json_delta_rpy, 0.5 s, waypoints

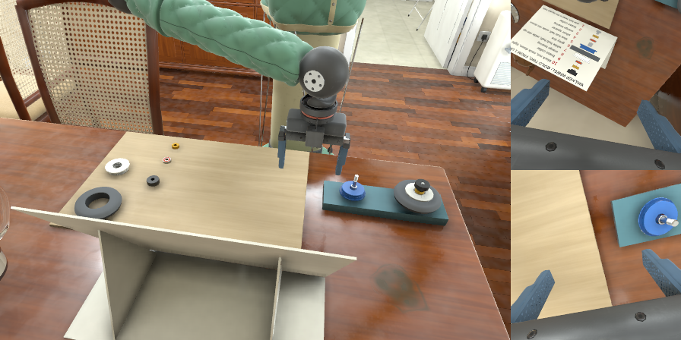R 831 -43 116, 0 0 -100, 11 99 0, 110. L 934 75 512, 30 -33 -90, 5 94 -33, 110. Camera 1414 -126 578, -77 -4 -64, -7 100 1

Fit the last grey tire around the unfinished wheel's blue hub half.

{"right": {"position": {"x": 24.6, "y": -199.2, "z": -7.8}, "rotation": {"roll": -0.1, "pitch": 0.2, "yaw": 0.0}}, "left": {"position": {"x": -0.2, "y": -1.2, "z": 0.2}}}
